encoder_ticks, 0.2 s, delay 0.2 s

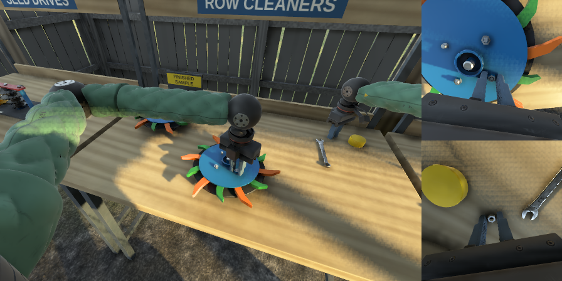R joints 97 37 -109 77 -82 76 -7, 938 -269 12, 0 0 -100, -71 70 0, 21. L joints 84 42 -86 130 86 -93 67, 565 79 67, 0 0 -100, -36 -93 0, 19. Torso joints 599. Base. Camera 146 26 519, 74 25 -63, 31 -95 0
3148,2469,809,2924,1121,2917,1966,21,3009,2526,1067,3525,3029,995,2806,19,599,0,0,2048

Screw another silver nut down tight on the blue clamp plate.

3148,2470,809,2924,1121,2917,1967,21,2998,2526,1080,3526,3027,984,3391,19,599,0,0,2048
